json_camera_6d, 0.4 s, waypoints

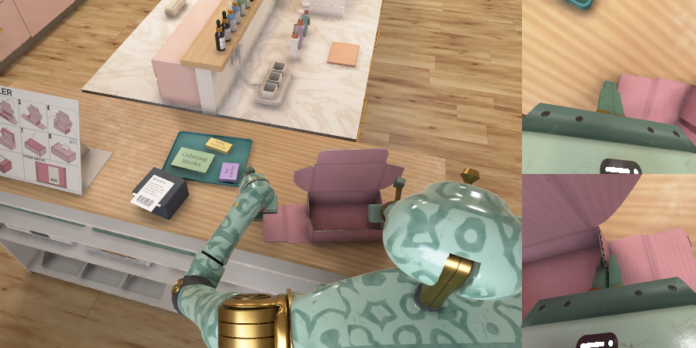R 350 108 1194, 1 2 100, 100 -2 -1, 3. L -10 116 1200, 0 34 94, 100 -1 0, 0. Base. Camera 1007, -2 -64 -76
{"right": {"position": [0.350, 0.108, 1.194], "rotation": [-0.021, -0.999, 0.025, 1.000, -0.021, -0.008], "gripper": 0.003}, "left": {"position": [-0.010, 0.116, 1.200], "rotation": [-0.014, -0.939, 0.345, 1.000, -0.014, 0.003], "gripper": 0.000}, "base": [0.000, 0.000, 0.000]}

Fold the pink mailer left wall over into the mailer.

{"right": {"position": [0.350, 0.116, 1.202], "rotation": [-0.018, -1.000, 0.024, 1.000, -0.018, -0.011], "gripper": 0.004}, "left": {"position": [-0.003, 0.117, 1.203], "rotation": [-0.014, -0.938, 0.347, 1.000, -0.015, 0.000], "gripper": 0.000}, "base": [0.000, 0.000, 0.000]}
